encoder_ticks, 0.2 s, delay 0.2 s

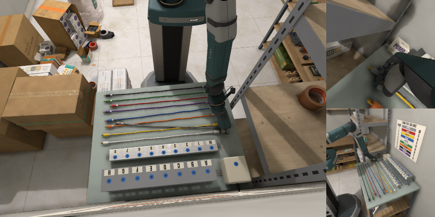R joints -24 64 101 -26 15, 581 252 -4, 1 17 -99, 98 21 4, 0, tips 18 36 105, 19 55 107, 7 44 73. Torso joints 707. Base. Camera 884 -10 827, -44 -3 -90, -1 100 -3
1780,2775,3199,1758,2213,0,18,36,105,19,55,107,7,44,73,707,0,0,2048

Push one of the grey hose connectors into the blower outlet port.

1780,2775,3199,1758,2213,0,18,42,103,20,48,104,7,44,69,707,0,0,2048
